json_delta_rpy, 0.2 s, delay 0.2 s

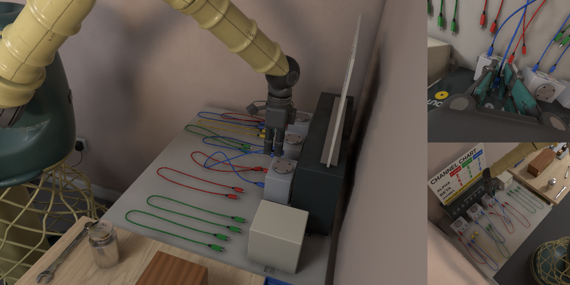R 777 -375 156, 0 0 -100, 55 84 0, 13. Base. Camera 401 -1113 709, 21 81 -55, 97 -26 0

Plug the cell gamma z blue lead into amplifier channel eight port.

{"arm": {"position": {"x": 6.9, "y": -5.3, "z": 1.6}, "grip": 0.00}}
